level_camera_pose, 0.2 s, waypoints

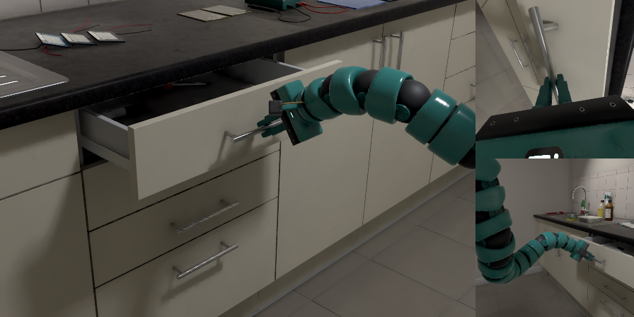R 61 475 1179, -56 57 60, -41 -82 40, 12. Camera 507, 0 42 91, 100 -1 0
R515619545444557560459418540012

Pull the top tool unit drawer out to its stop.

R505619554443557559459418540000
